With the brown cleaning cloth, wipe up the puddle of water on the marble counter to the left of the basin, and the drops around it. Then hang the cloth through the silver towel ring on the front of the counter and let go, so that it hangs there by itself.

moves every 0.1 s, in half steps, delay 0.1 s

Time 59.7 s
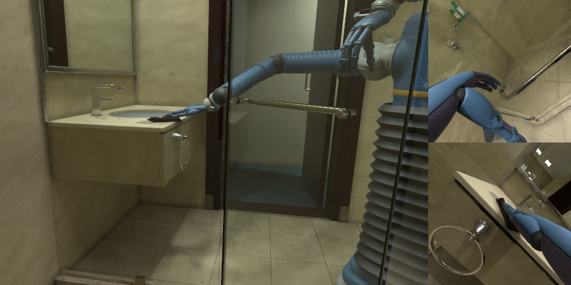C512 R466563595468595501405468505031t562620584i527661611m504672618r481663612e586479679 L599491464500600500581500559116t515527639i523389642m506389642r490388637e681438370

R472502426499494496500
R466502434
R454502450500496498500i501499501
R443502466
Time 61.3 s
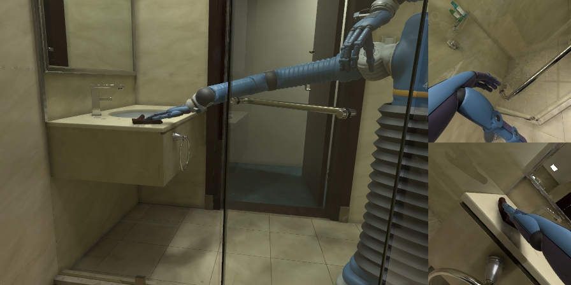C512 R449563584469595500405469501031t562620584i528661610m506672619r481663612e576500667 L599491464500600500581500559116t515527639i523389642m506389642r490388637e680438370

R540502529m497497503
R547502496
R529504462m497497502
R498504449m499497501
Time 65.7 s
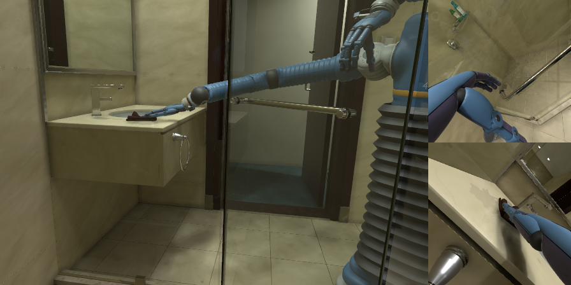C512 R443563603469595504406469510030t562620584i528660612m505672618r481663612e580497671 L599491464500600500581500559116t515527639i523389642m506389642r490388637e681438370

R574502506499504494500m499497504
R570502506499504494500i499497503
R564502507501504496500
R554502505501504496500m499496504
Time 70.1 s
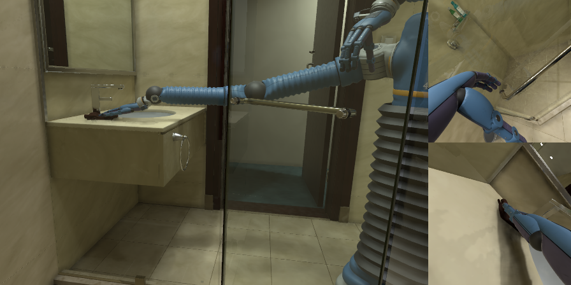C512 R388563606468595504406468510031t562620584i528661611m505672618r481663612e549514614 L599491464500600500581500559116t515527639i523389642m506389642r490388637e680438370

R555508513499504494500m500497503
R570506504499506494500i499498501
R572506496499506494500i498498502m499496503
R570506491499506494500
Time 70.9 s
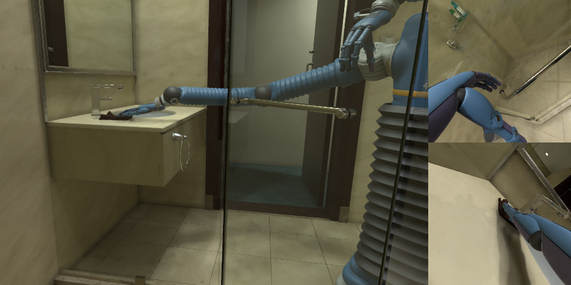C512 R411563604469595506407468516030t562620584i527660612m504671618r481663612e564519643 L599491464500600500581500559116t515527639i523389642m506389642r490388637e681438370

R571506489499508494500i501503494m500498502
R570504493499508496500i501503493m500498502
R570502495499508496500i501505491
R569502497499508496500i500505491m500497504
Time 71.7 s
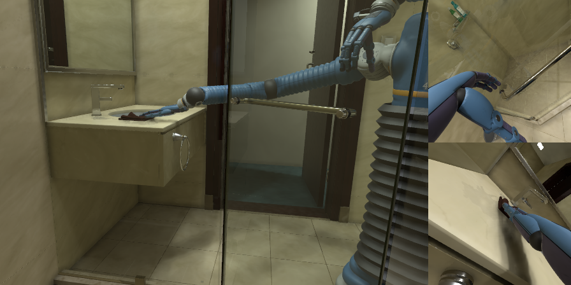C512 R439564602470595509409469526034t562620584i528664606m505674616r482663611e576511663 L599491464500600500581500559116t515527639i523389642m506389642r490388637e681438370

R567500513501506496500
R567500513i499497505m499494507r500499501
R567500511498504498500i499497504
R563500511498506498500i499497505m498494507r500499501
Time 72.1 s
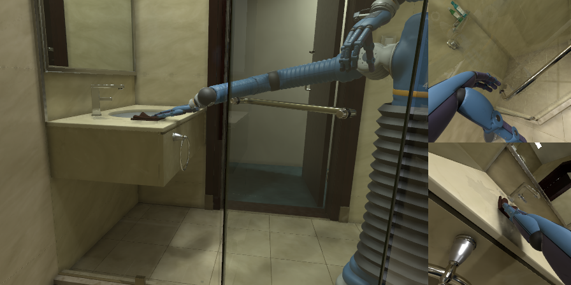C512 R455563604470595510409469529032t562620584i528662609m505673617r482663612e583496674 L599491464500600500581500559116t515527639i523389642m506389642r490388637e681438370

R555500511i499496504m498494506
R545500510499504496500
R537500508
Rr500501500
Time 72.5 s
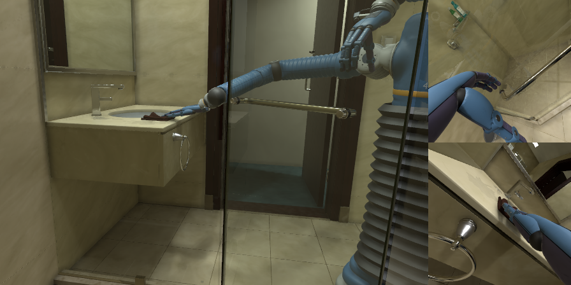C512 R463563605470595511410468530031t562620584i527661611m505672618r482662613e585486677 L599491464500600500581500559116t515527639i523389642m506389642r490388637e680438370

R510502504i499497503
Rm498495505
R504502501499502496500r500501498
Ri499497504
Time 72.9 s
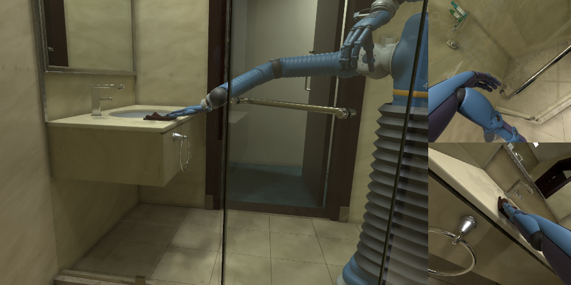C512 R465563606471595511410469530031t562620584i527661610m505672617r482663612e585483678 L599491464500600500581500559116t515527639i523389642m506389642r490388637e680438370

hold
R502502502r499501498
R502492500500500500500
R502478502496500497500i498496504r499503496
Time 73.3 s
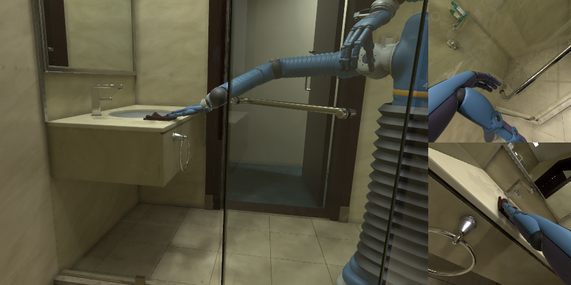C512 R465563606470595511410468530031t562620584i527661611m504672618r482661614e585483678 L599491464500600500581500559116t515527639i523389642m506389642r490388637e680438370

R497464506495500493500i499497503m499497504r500503495
R489450506497494495500m500499502r500503496
R483450505498490500500i501502498m501503497
R475464506498486500500i501503497m501504495
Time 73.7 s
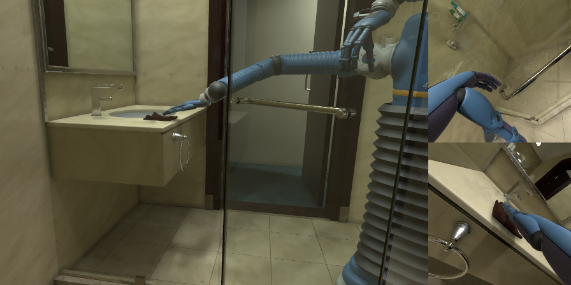C512 R463556607472596509409471528027t562620584i526657615m503668622r482660616e586478678 L599491464500600500581500559116t515527639i523389642m506389642r490388637e681438370

R473482506498484500500i501503497m501504496r500503496
R481490503
hold
hold
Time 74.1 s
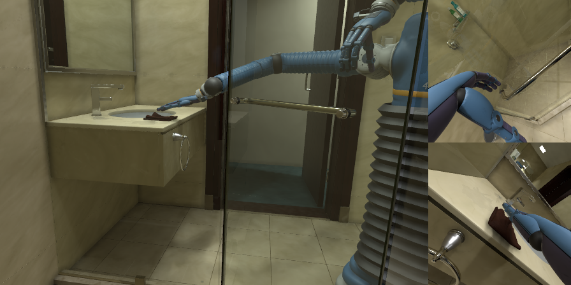C512 R458553607472596505406471521031t562620584i527661611m504673618r482659617e586476679 L599491464501600500581500559116t515527639i523389642m506389642r490388637e681438370

Rm500500499
hold
Rm500500499
R504494501
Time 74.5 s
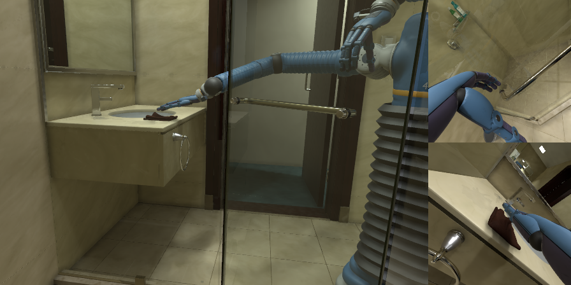C512 R458553607472596505407471521031t562620584i527661611m504672617r482659617e586476679 L599491464500600500581500559116t515527639i523389642m506389642r490388637e681438370

R506492501
hold
hold
hold
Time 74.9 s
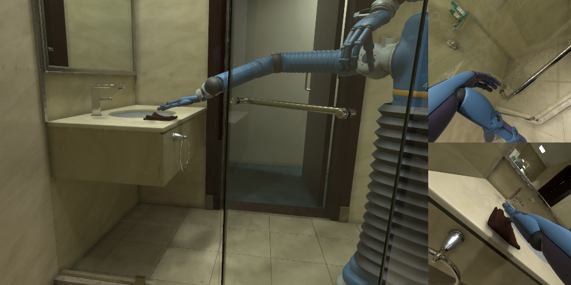C512 R459552607472596505407471521031t562620584i527661611m504672617r482659617e586475679 L599491464500600500581500559116t515527639i523389642m506389642r490388637e681438370

R502510498502498500500
R503526496502496502500
R503536496
R503534496502498502500
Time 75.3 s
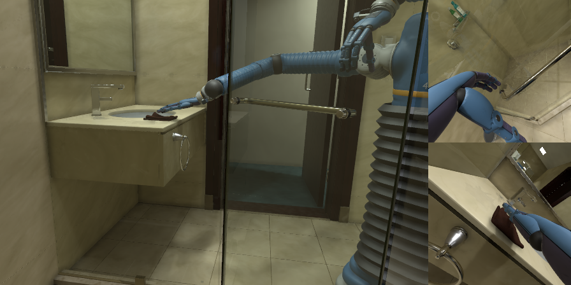C512 R459557607471595506406470519031t562620584i527661611m504672617r482659617e586477679 L599491464500600500581500559116t515527639i523389642m506389642r490388637e681438370

R502528498502498502500
R502518498502498502500
R504508499
R504502499m501499502
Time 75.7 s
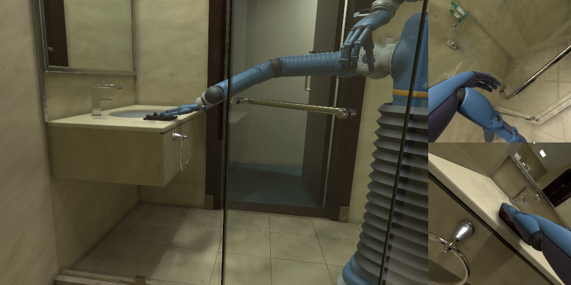C512 R458562606469595506407469518032t562620584i527661611m503673616r482660616e586481678 L599491464500600500581500559116t515527639i523389642m506389642r490388637e681438370

Rr500504495
Rm501498503r500504494
Rr500504493
R494498497m502497503r499505493
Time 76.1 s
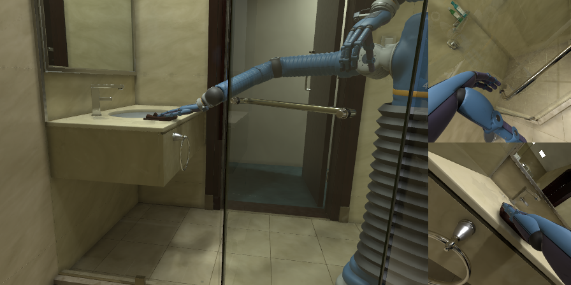C512 R459563606469595506407468518032t562620584i527661611m503674616r482661615e586482678 L599491464500600500581500559116t515527639i523389642m506389642r490388637e681438370

R485498495r499505492
R471498493500498498500i500499501m502497503r500503496
R459498491498496498500r500501498
R447500489498496498500
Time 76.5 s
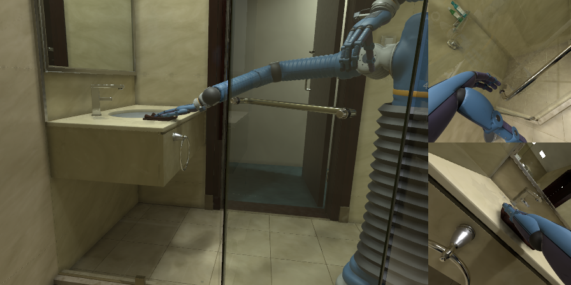C512 R454563605469595506407468517031t562620584i527661611m504673617r482662613e585488677 L599491464500600500581500559116t515527639i523389642m506389642r490388637e680438370

R439500488m502497504r500503497
R436500485500496498500
R433500487r500504495
R433498489499496496500i501499501m502496504
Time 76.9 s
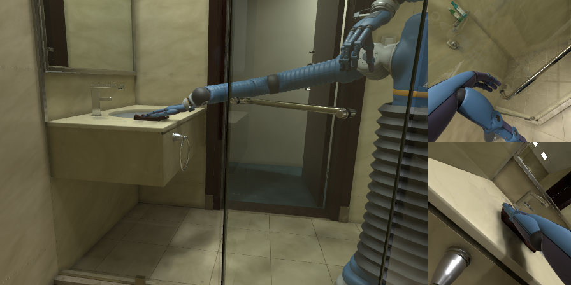C512 R441563603468595506407468515032t562620584i527661611m504673617r482663613e581504670 L599491464500600500581500559116t515527639i523389642m506389642r490388637e680438370

R435498491499496496500
R434500493
R434502495500496498500
R434500495m501496505
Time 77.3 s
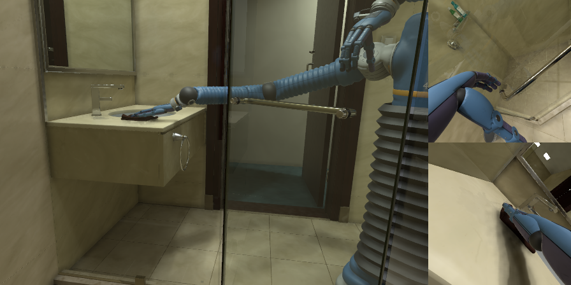C512 R426563601469595504406468514031t562620584i528661611m505673616r482663613e574516659 L599491464500600500581500559116t515527639i523389642m506389642r490388637e680438370

R434500497
R433500499499498496500
R433500501499496496500m501495505
R433500503
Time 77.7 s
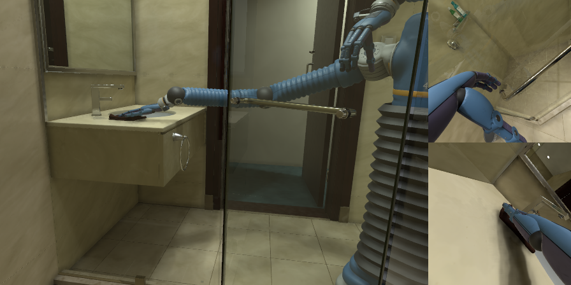C512 R412563601468595504406468512032t562620584i528661611m505673616r482663613e567522645 L599491464500600500581500559116t515527639i523389642m506389642r490388637e680438370

R435500503i499499501
R436500508m500495506
R441500511
R450500510501500496500
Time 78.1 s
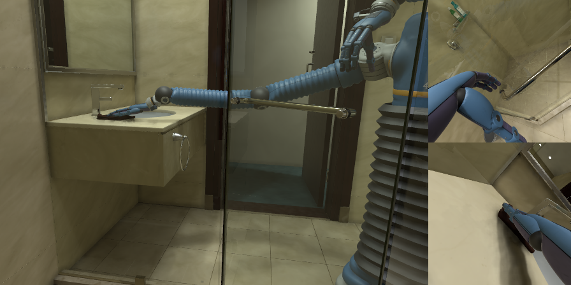C512 R396563602468595503406468511031t562620584i527661611m505673617r482663613e556521626 L599491464500600500581500559116t515527639i523389642m506389642r490388637e680438370

R458500509
R462500508m500494506
R463500506
R471500493
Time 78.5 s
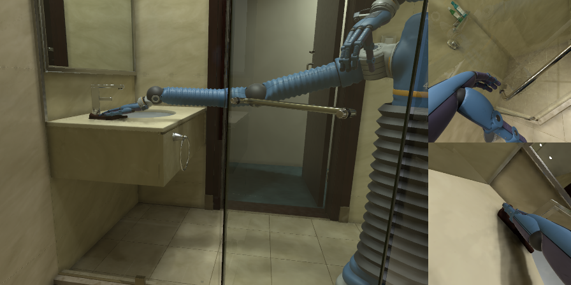C512 R388563604468595503406468511031t562620584i527661611m505672617r482663613e551517616 L599491464500600500581500559116t515527639i523389642m506389642r490388637e680438370

R484500477m500495506
R503498468
R521498469m502494507
R537498484i501499502
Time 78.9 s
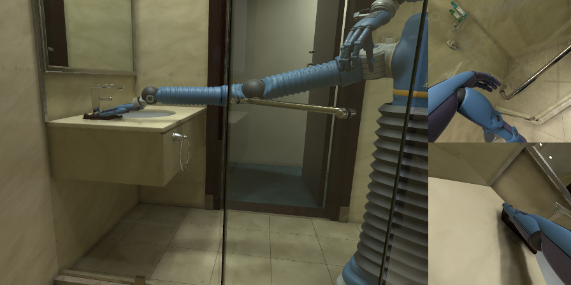C512 R385563599468595504406468512032t562620584i526661610m502673616r482663613e546512605 L599491464501600500581500559116t515527639i523389642m506389642r490388637e680438370

R543498495m503493508 L504496501
R536498516
R521498530i500498502
R505498533i500497502m500492508
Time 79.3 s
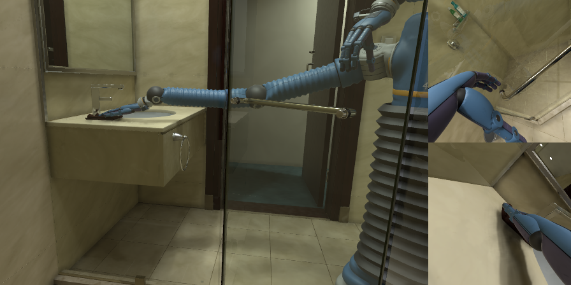C512 R391563600468595504406468511032t562620584i528661611m507673617r482663613e552519618 L599491464500600500581500559116t515527639i523389642m506389642r490388637e680438370

R489500531i499498502 L502498498
R476500522m496493508
R475502514m495494507
R501502504i499499501m495494507
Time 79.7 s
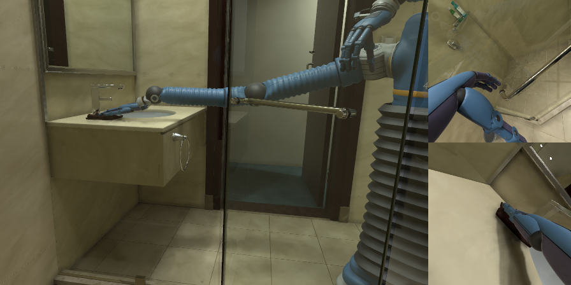C512 R387563604468595503406468510030t562620584i527660612m507672618r482663612e550517614 L599491464500600500581500559116t515527639i523389642m506389642r490388637e680438370

R531500497i499499500m496494507
R545500497m496493507
R549498496 L504494501
R554498495499502496500i500499502
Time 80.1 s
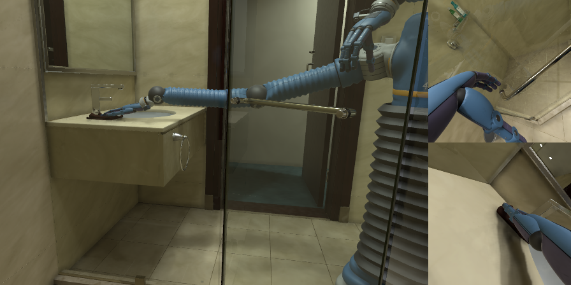C512 R392563604468595504406468510031t562620584i526660611m503673617r482663612e553519619 L599491464500600500581500559116t515527639i523389642m506389642r490388637e680438370

R560498492
R568498491499502496500i501499502m500492508
R574500492499504496500
R576500492m501493507
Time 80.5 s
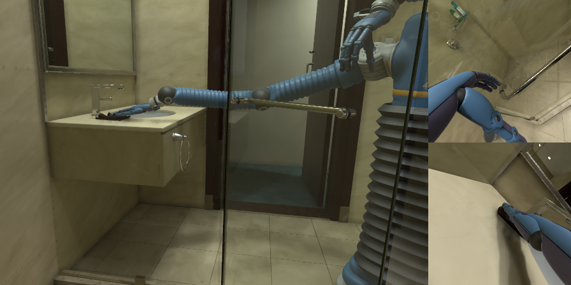C512 R407563601468595504406468512031t562620584i527661611m503672617r482663612e563524638 L599491464500600500581500559116t515527639i523389642m506389642r490388637e680438370

R576500492499502496500
R578500493499502496500m501493507
R578500495
R577500499499502496500
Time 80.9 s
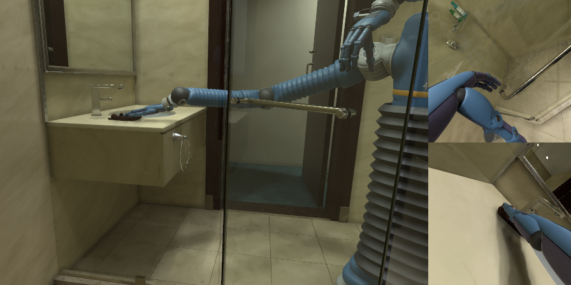C512 R420563600468595505406467513031t562620584i527661611m504672618r482663612e569523649 L599491465500600500581500559116t515527639i523389642m506389642r490388637e680438370

R577500503499504496500
R576500507i500499501
R576500509
R577500511499502496500
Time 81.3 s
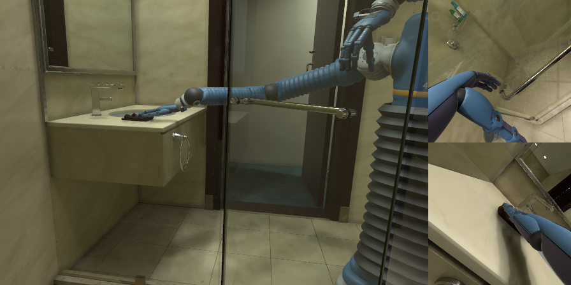C512 R436563600468595505407467515031t562620584i527661611m505672617r482663612e577517662 L599491464500600500581500559116t515527639i523389642m506389642r490388637e680438370

R577500513499504496500
R577498513
R577498513499504494500m499494508
R577500511
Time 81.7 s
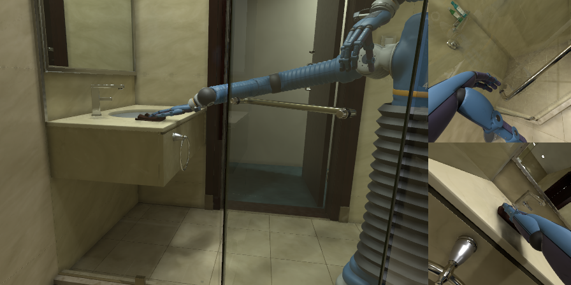C512 R451563602468595505407467516031t562620584i527661611m505672617r482663612e584503674 L599491465500600500581500559116t515527639i523389642m506389642r490388637e680438370

R578500507
R577498503m499493507r499502497
R573498500499502496500m499494506
R565498499m499494506
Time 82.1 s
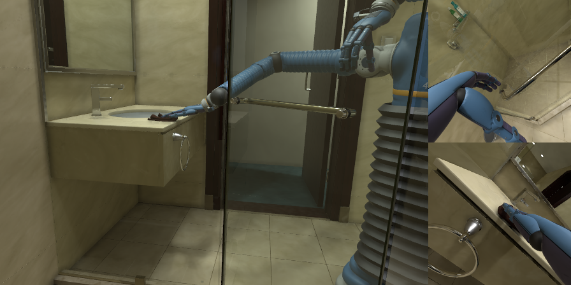C512 R466563603468595506407468517031t562620584i527661611m505673617r482663612e585474678 L599491464500600500581500559116t515527639i523389642m506389642r490388637e680438370

R557498497i499499501m499492508r500502498
R545500497r500502497
R535500500r500502497
R520500499r500500499
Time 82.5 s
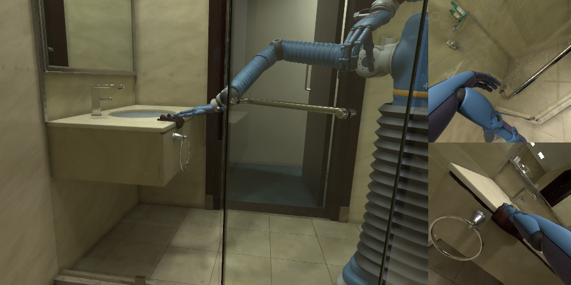C512 R476563603468595506407468517031t562620584i527661611m504672617r481664611e586458676 L599491464500600500581500559116t515527639i523389642m506389642r490388637e680438370

Rm499492508r500498502
Ri500499501
hold
hold
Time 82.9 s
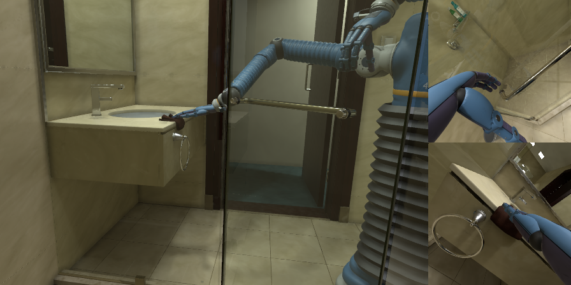C512 R477563602469595506407468518031t562620584i527661611m504673617r481663612e586456676 L599491465500600500581500559116t515527639i523389642m506389642r490388637e680438370

hold
Ri501499501
Rm499492509
R500498502
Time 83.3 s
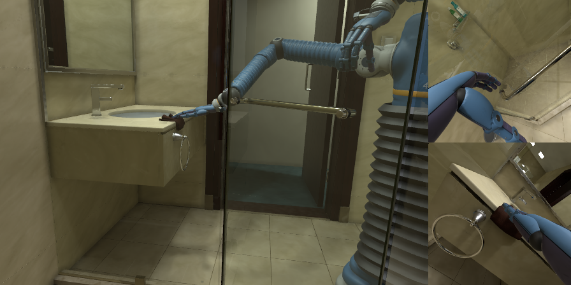C512 R477563602469595506407468518031t562620584i527661611m504673617r481663612e586456676 L599491465500600500581500559116t515527639i523389642m506389642r490388637e680438370

R496498501i501499502
R493498503m500492509
R491500505499500494500i500499501m500493507
R493500503
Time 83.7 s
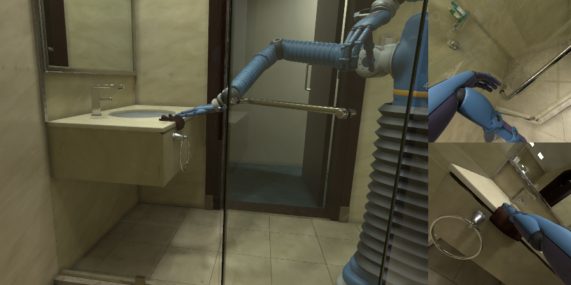C512 R476562603468595506407468517030t562620584i528660612m504671619r481663612e586457676 L599491464500600500581500559116t515527639i523389642m506389642r490388637e680438370

R495500503m500494506
R498490502
R500476502i500501499m500495505
R504454503m500496504
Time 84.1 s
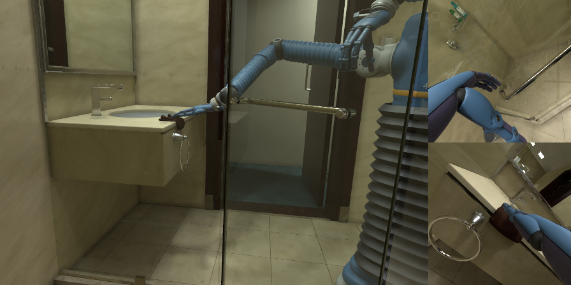C512 R475561603469595506407468517029t562620584i527660612m504669621r481663612e586457676 L599491465501600500581500559116t515527639i523389642m506389642r490388637e680438370

R510436502500500498500m500499501
R520440501502500511500m500504497
R530454503504498523500m500506494
R538468504505498529500
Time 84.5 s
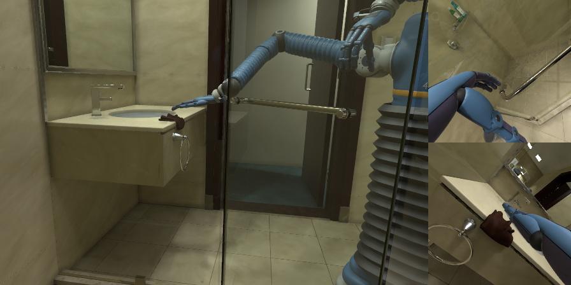C512 R477551604465593507408464517030t562620584i527661611m504669621r481663612e588447676 L599491464500600500581500559116t515527639i523389642m506389642r490388637e680438370

R540474505505498531500m500500499
R540478505505498529500m500499500
R538480502505498529500m500504495
R534482502504498525500
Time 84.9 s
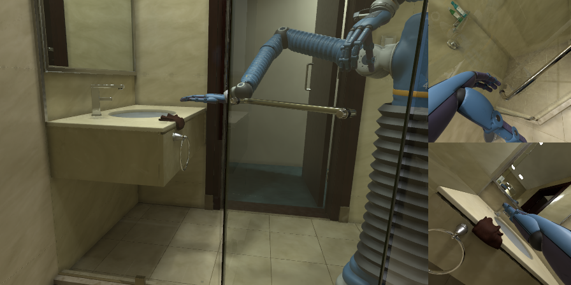C512 R485545605443581510420442513028t562620584i527661611m504666625r481663612e593442678 L599491465500600500581500559116t515527639i523389642m506389642r490388637e680438370

R528484501503498521500
R516488501
R506494499501500504500m500499501
Rm500504495
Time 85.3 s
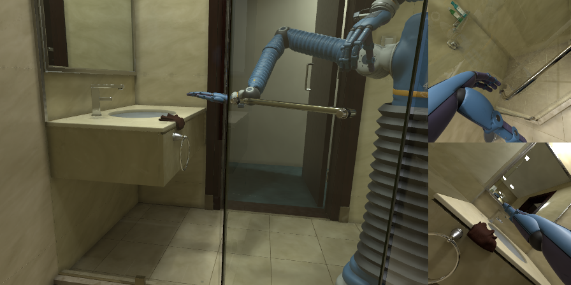C512 R488543605435575510426434512029t562620584i527661611m504669622r481663612e594442678 L599491464500600500581500559116t515527639i523389642m506389642r490388637e680438370

hold
R502496500m500505494
Rt514490505i499494507m500502497
Rt529459524i498479518m501489508r502493507
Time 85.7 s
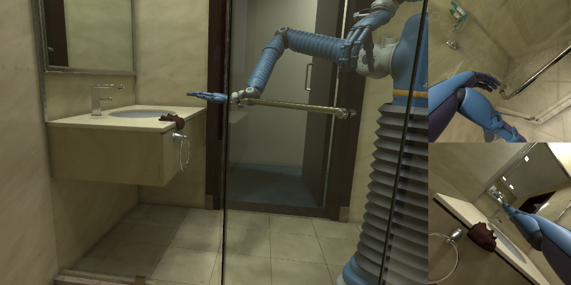C512 R488543605435575510426434512030t564619585i527659613m504668623r481663612e594442678 L599491465500600500581500559116t515527639i523389642m506389642r490388637e680438370

Rt519420546i497469523m502464518r505477518
Rt475391552i497467520m502449517r507460522
Rt428391532i498470514m501462510r506461517
Rt435431511
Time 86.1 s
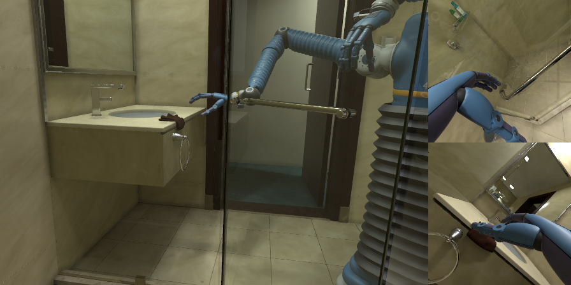C512 R488543605435575510426434512084t571525638i524625637m506624642r488630633e594442678 L599491464500600500581500559116t515527639i523389642m506389642r490388637e680438370

Rt462465496m500492500r501488502
Rt488490496
Rm500496499
R502496500t498503501i500498500m500497500r500497500
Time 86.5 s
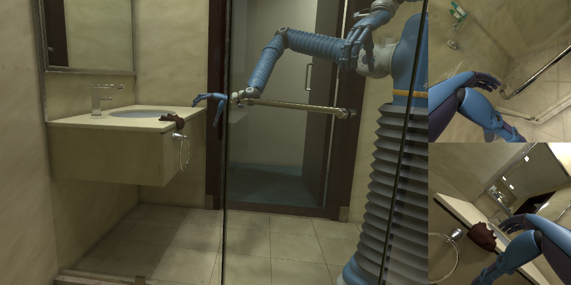C512 R488543605435575510426434512116t516473639i523611643m506612642r490612637e594442678 L599491464500600500581500559116t515527639i523389642m506389642r490388637e680438370

R502504500502500511500t499507503i500495500m500494500r500494500
R500512500503500521500t500509503i500492500m500491500r500491500
R498522500504500527500t500510501i500490500m500490500r500490500
R498522502505500533500t500509503i500489500m500490500r500490500
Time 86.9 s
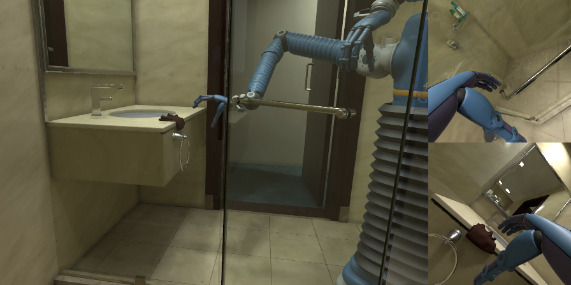C512 R487545605428568511432427511108t515480641i523604643m506604642r490604637e592447679 L599491464500600500581500559116t515527639i523389642m506389642r490388637e680438370

R498524502506500536500t500510501i500489500m500490500r500490500
R494522501506500536500t500511500i500489500m500489500r500489500
R488522500506500536500t499511499i500490500m500489500r500489500
R481522503505500533500t499501498i500490500m500489500r500489500
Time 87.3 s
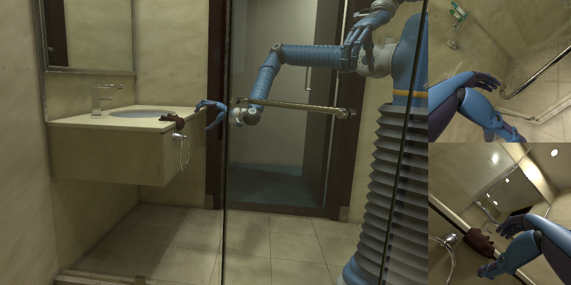C512 R484549605413548514453412507080t516495643i523590643m506590642r490591637e589464680 L599491465500600500581500559116t515527639i523389642m506389642r490388637e680438370

R471520505503500529500t500501500i500489500m500489500r500489500
R464514506504500525500t500504498i500495500m500495500r500495500
R469508505503500521500t501508499i500495500m500495500r500495500
R477504502502500514500t500507501r500498500
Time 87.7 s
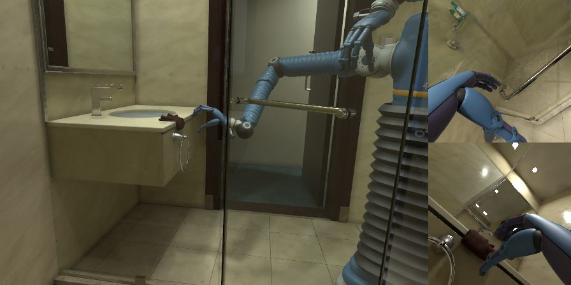C512 R477553607406529515471404504067t515498643i523579643m506579642r490580637e587482679 L599491465500600500581500559116t515527639i523389642m506389642r490388637e680438370

R490500500
Rt500504501
R502494500t500503500
Rt500499500
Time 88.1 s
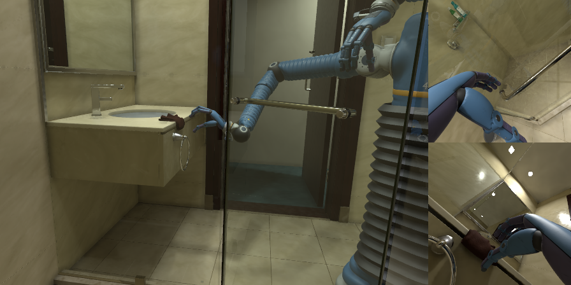C512 R475553607404525515475403504058t515503644i523577643m506577642r490578637e587488679 L599491464500600500581500559116t515527639i523389642m506389642r490388637e680438370

R502496500t500503500i500497499m500498499
Rt500502500i500500499m501500500
R498498500501500506500t500502500
R488500500502500512500
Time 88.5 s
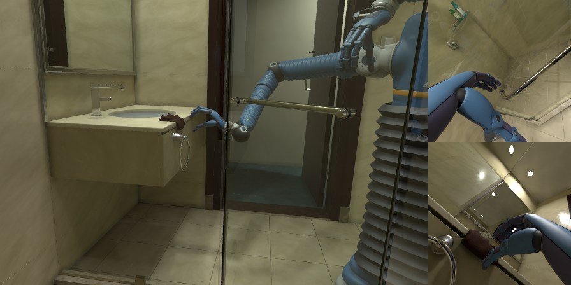C512 R474553607404523515477403504055t515506644i523576642m506576642r490578637e587489679 L599491464500600500581500559116t515527639i523389642m506389642r490388637e680438370

R477504502503500519500i500500501m500501500
R469506503504500525500
R467506503504500525500
R465502502503500517500
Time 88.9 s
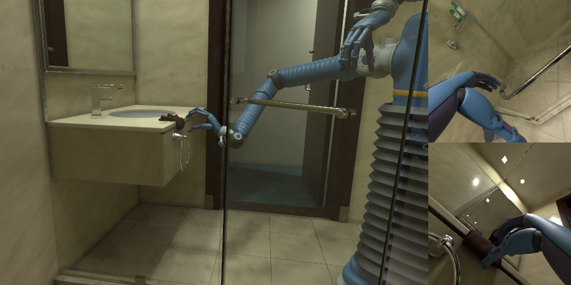C512 R469555607402510516490400501056t515506644i523577643m507577642r490578637e587498677 L599491465500600500581500559116t515527639i523389642m506389642r490388637e680438370

R469496505
R475494504499500504500
R481492503499500504500
R488496502
